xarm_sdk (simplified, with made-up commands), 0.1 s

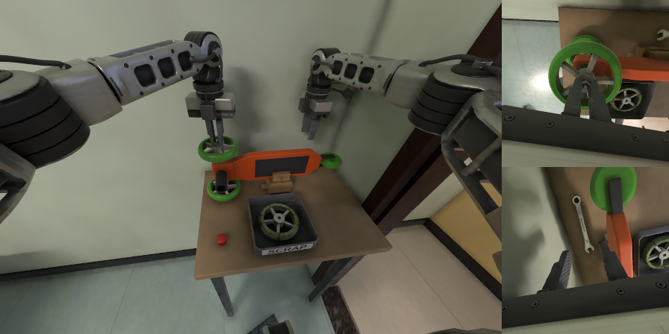R 594 -313 186, 0 0 -100, -100 7 0, 44. L 551 -4 221, 1 0 -100, -25 -97 0, 12. Base. Head -11 40. Camera 124 -17 467, 75 -15 -65, -20 -98 0
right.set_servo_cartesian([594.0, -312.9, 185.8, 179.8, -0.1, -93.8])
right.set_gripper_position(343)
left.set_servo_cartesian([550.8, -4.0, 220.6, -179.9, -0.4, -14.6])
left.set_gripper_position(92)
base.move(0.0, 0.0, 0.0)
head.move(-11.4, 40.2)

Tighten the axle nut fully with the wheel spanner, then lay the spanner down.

right.set_servo_cartesian([593.7, -313.1, 186.1, 179.8, -0.1, -93.8])
left.set_servo_cartesian([549.7, -4.6, 220.6, -180.0, 0.1, -14.6])
left.set_gripper_position(208)
base.move(-0.2, 0.0, 0.0)
